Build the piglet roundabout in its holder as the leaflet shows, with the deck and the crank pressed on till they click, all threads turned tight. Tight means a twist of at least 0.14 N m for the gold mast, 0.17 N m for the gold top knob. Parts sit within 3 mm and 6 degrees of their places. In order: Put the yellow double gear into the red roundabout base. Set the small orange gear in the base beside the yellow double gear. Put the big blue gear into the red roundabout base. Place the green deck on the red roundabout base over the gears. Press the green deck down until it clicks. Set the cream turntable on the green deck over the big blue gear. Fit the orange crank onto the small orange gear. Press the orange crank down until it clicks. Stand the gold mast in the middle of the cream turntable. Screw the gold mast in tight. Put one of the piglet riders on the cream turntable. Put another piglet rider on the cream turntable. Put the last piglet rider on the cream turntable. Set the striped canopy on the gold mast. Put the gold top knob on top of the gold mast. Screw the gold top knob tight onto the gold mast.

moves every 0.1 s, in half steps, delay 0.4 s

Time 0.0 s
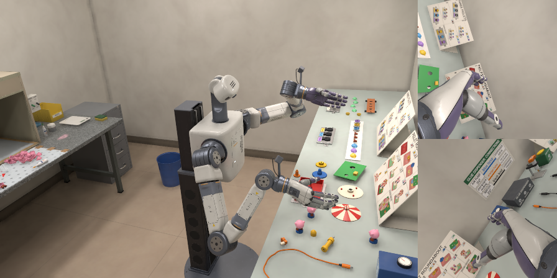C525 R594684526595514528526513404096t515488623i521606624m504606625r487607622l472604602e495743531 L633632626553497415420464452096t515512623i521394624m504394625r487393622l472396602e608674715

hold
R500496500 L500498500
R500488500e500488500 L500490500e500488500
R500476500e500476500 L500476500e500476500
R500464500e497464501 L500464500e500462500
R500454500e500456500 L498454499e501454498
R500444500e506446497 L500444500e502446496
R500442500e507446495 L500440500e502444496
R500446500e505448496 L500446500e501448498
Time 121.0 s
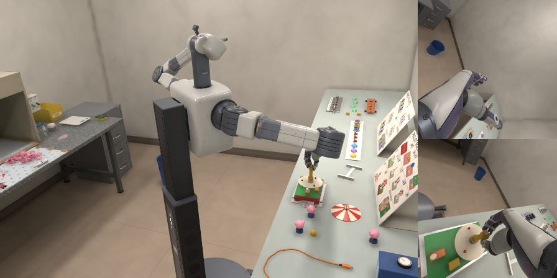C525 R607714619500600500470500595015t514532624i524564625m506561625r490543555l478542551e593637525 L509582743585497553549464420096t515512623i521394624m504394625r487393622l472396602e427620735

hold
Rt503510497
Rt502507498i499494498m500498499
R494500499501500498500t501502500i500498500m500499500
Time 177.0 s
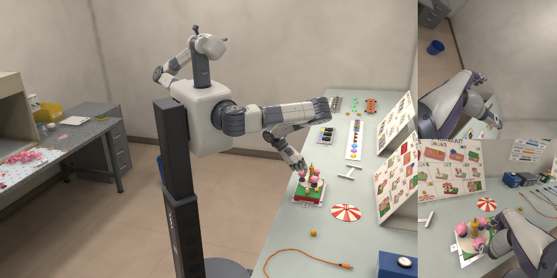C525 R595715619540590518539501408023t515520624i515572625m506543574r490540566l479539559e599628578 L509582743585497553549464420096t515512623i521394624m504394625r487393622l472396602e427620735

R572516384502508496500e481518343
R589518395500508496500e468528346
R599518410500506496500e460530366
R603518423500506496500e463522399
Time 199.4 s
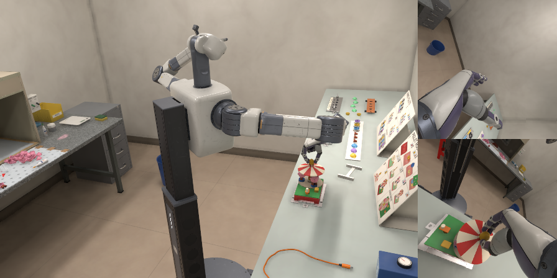C525 R606706620500600499414501552017t515530624i524562625m506563625r490543556l478542551e599632541 L509582743585497553549464420096t515512623i521394624m504394625r487393622l472396602e427620735

R499498502500536500500t502513496i499494498
R499498502500518500500t502515496i499493498m500491497
Rt502514496m500492497
Rt501513496i499495498
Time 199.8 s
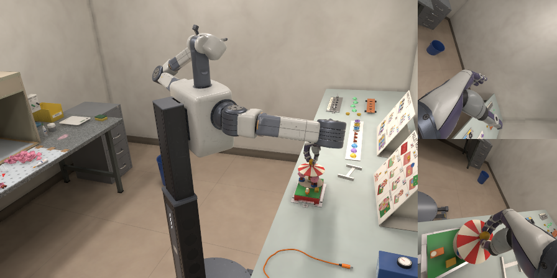C525 R606706620500600500464501593017t515531624i524562625m506563625r490543556l478542551e594628526 L509582743585497553549464420096t515512623i521394624m504394625r487393622l472396602e427620735

Rt501512497i499495499m500493497
Rt501511497i499496499m500494497
R500498500t500505499i500498500m500497499
R501498498500502500500t500501500i500500499m499500500
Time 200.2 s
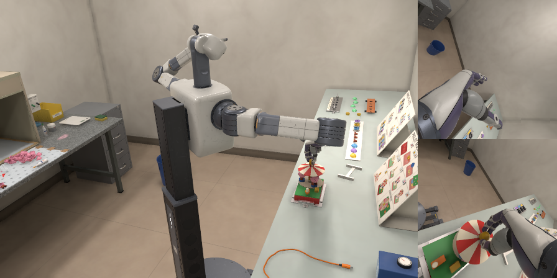C525 R606706620500600500481500598016t515530624i524561625m506562625r490543556l478542551e594626524 L509582743585497553549464420096t515512623i521394624m504394625r487393622l472396602e427620735

R502498496t500498500i500502500m500502500
R502500496500498500500t500496500i500504500m500504500
R501500498500484500500i500504500
R501502498500466500500m500502500
R500502500500440500500m500502500r500499502l500499501
R502502501500412500500i500501500r500499504l501498503
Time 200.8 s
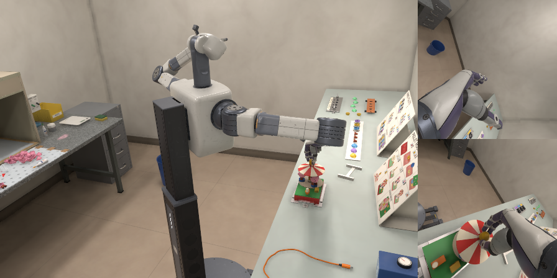C525 R606706620501600500481500598020t515529625i524563625m505564626r490543556l478542551e593626524 L509582743585497553549464420096t515512623i521394624m504394625r487393622l472396602e427620735

R501500503499394502500l501498506
R501500503497384501500r500499506
R501500503497380501500
R499500502498380499500i500501501r500499505l500500502
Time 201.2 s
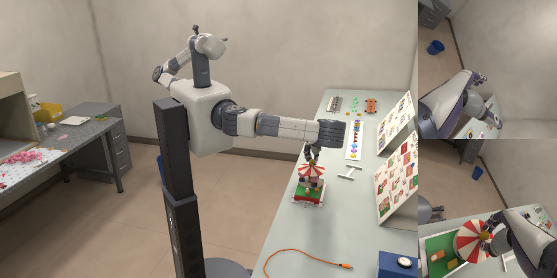C525 R607706619501600500462501593026t515526625i524567625m506567626r490542556l478542551e594629526 L509582743585497553549464420096t515512623i521394624m504394625r487393622l472396602e427620735

R499500502498380499500r500500502l500500502
R499500502498382499500r500500502
R501500503497382501500e503488598
R501500503496382498500
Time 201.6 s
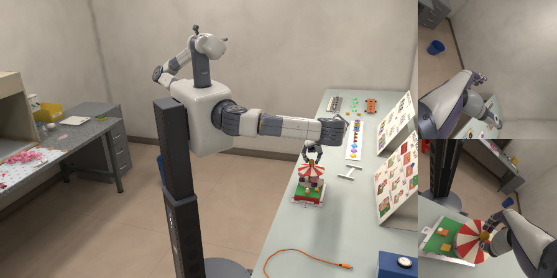C525 R607706620501600500411501546027t515525625i524567625m506568626r490541563l479540557e599633542 L509582743585497553549464420096t515512623i521394624m504394625r487393622l472396602e427620735

R500500500496380498500
R500500500496380498500
R500500500498382499500e496456550
R500500500499382497500
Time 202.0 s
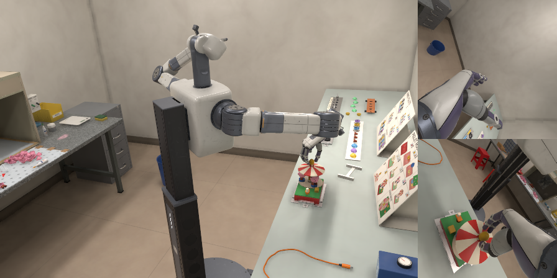C525 R606706620500600501404500472028t515525625i524568626m506568626r490540566l478540559e600633560 L509582743585497553549464420096t515512623i521394624m504394625r487393622l472396602e427620735

R499500497499382497500
R498500499498384499500
R500498500498384499500e499458497
R498500499498384499500
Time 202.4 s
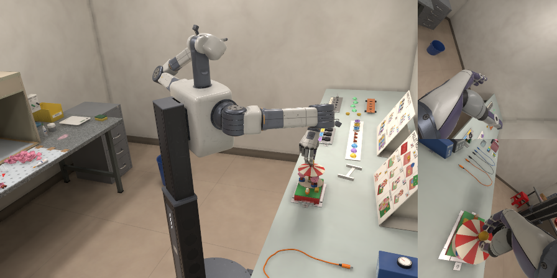C525 R606706620500600500450500413028t515525625i524568626m506568626r490540566l478540559e600629571 L509582743585497553549464420096t515512623i521394624m504394625r487393622l472396602e427620735

R498500499498384499500e503470468
R498500499500384500500
R501498498500384500500
R499500497500382500500
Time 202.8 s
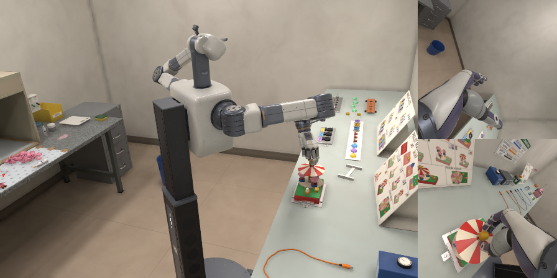C525 R606706620500600500525500403028t515525625i524568626m506568626r490540566l478540559e600621573 L509582743585497553549464420096t515512623i521394624m504394625r487393622l472396602e427620735

R499500497500382500500e499496402
R499500497500384500500e496512378
R499500497500384500500e488530363
R502500496500384500500e478534362
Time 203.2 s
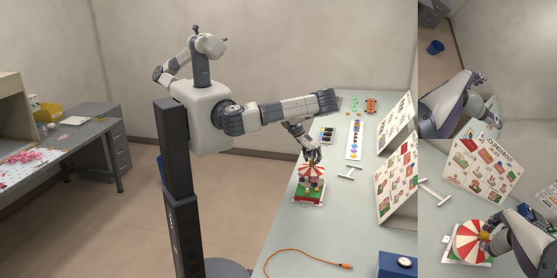C525 R606706620501600500589500455028t515525625i524568626m506568626r490540566l478540559e600613562 L509582743585497553549464420096t515512623i521394624m504394625r487393622l472396602e427620735

R502500496500396500500t500506500i500494500m501494500e472542377
R504500497501416498500e473534405
R504500500503446499500t500501499i499497499m500499499
R502500501502468501500t501505498i499496498m500498498r500500499
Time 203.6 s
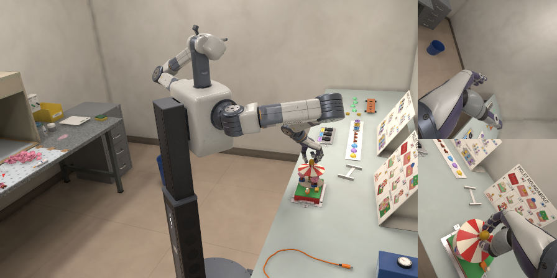C525 R606706620500600499598500520028t515525625i524568626m506568626r490540566l478540559e599615546 L509582743585497553549464420096t515512623i521394624m504394625r487393622l472396602e427620735

R500500500502488501500t500502500i499496499m500497499r500499500
R500498500502504501500t500506499i499495499m500496499r500500499
R500500500502524501500t501516495i499490497m499491497r500500497l501500498
R500500500500548500500t503525490i498485495m499487494
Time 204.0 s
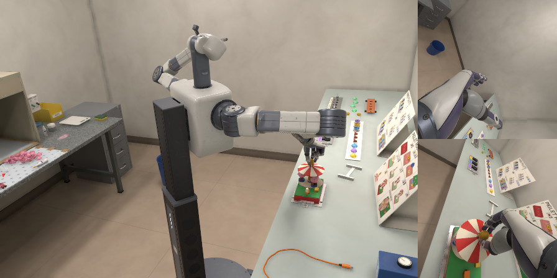C525 R606706619501600499572500570020t515530624i524565626m506565626r490540566l478540559e595621528 L510582743585497553549464420096t515512623i521394624m504394625r487393622l472396602e427620735

R500500500500576500500t503522492i498487496m499489495r500500497l501500497
R499500502500600500500t503520493m500489496r500500497
R499500502500616500500t503519493l500500498e527522604
R501500503500622500500t503518494i498489497m500490497r500500497l500500498
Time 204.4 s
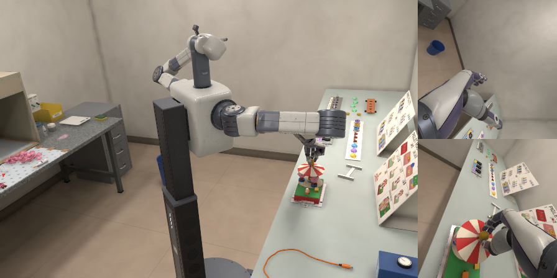C525 R606706620501600500571499570017t515531624i524563625m506564625r490540565l479540559e595621527 L509582743585497553549464420096t515512623i521394624m504394625r487393622l472396602e427620735

R501500503500624500500t503515495i499490497m500492497l500500498
R499500502500622500500t503514496i499492498m500493497r500501497l500501498e507534603
R499500502499622502500t503511497i499494498m500494498l500501498e503508601
R499502502499622502500t503509497m500495498l500501498e501472602
